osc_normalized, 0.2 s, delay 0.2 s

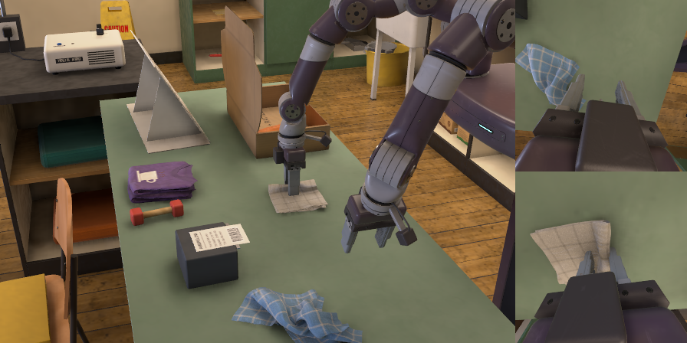R 488 -231 13, 0 5 -100, -5 -100 -5, 30. L 488 225 142, 0 -37 -93, -100 0 0, 59. Base. Camera 924 1137 815, -22 -86 -47, -97 25 -1

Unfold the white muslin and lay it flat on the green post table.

[-0.003, 0.011, -0.002, 0.004, 0.000, 0.001, 0.42, 0.000, 0.000, 0.000, 0.000, 0.000, 0.000, -0.26, 0.000, 0.000, 0.000]
